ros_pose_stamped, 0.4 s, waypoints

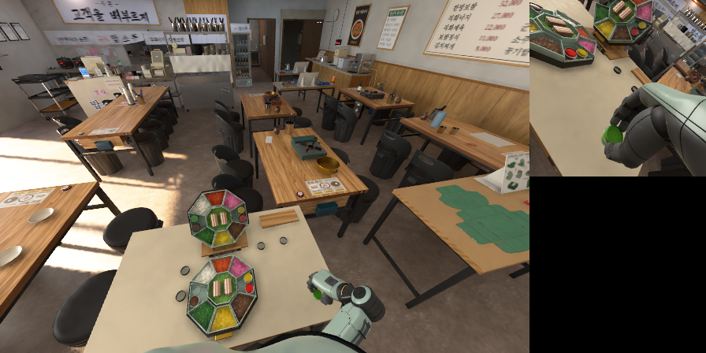R 435 30 908, 0 -1 -100, 34 94 -1, 30, tips 20 31 149, 31 81 150, 8 80 150, -14 51 67. Base. Head 38 40. Camera 97 52 1764, 60 47 -64, 61 -79 0
pose: {position: {x: 0.4351, y: 0.0301, z: 0.9081}, orientation: {x: 0.170, y: 0.985, z: -0.006, w: 0.003}}
gripper: {position: 0.0305}
thumb: {thumb_x: 0.0197, thumb_y: 0.0309, thumb_z: 0.1485}
index: {index_x: 0.0306, index_y: 0.0807, index_z: 0.1499}
middle: {middle_x: 0.0084, middle_y: 0.0803, middle_z: 0.1503}
ring: {ring_x: -0.0135, ring_y: 0.0510, ring_z: 0.0672}
base: {forward: 0.0000, left: 0.0000, turn_left: 0.000}
head: {pan: 0.662, tilt: 0.698}

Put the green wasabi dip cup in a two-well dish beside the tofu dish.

pose: {position: {x: 0.3472, y: 0.1596, z: 0.9085}, orientation: {x: -0.019, y: 1.000, z: -0.003, w: 0.000}}
gripper: {position: 0.0155}
thumb: {thumb_x: 0.0197, thumb_y: 0.0382, thumb_z: 0.1472}
index: {index_x: 0.0300, index_y: 0.0774, index_z: 0.1491}
middle: {middle_x: 0.0084, middle_y: 0.0758, middle_z: 0.1491}
ring: {ring_x: -0.0135, ring_y: 0.0507, ring_z: 0.0676}
base: {forward: 0.0003, left: 0.0000, turn_left: 0.000}
